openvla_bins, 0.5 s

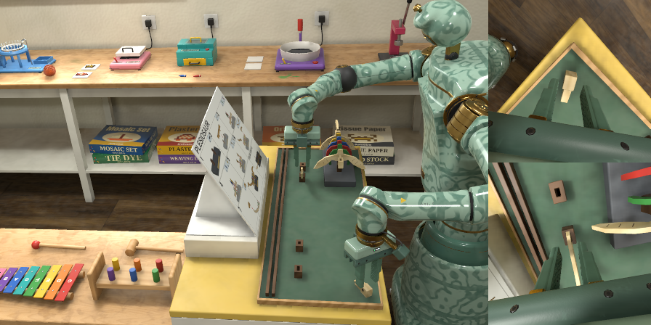R 188 -1 1704, 5 87 49, 99 1 -13, 24. L 293 277 1251, 5 87 49, -91 25 -34, 32. Base. Camera 927, -5 -87 -49

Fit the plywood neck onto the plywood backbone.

128 139 134 128 128 128 55 128 128 128 128 128 128 74 128 128 128
